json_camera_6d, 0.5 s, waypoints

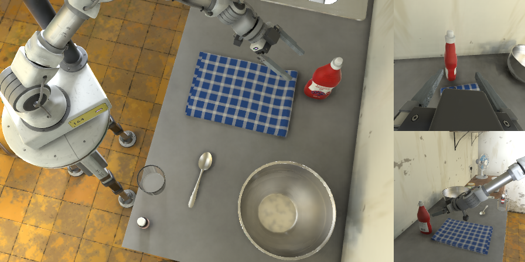R 275 -191 1113, 77 53 37, -45 85 -27, 80. Camera 1174, 0 -30 -96
{"arm": {"position": [0.275, -0.191, 1.113], "rotation": [0.456, -0.041, -0.889, -0.453, 0.849, -0.271], "gripper": 0.080}}

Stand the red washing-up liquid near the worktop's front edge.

{"arm": {"position": [0.316, -0.194, 1.124], "rotation": [0.470, -0.095, -0.877, -0.344, 0.896, -0.281], "gripper": 0.080}}
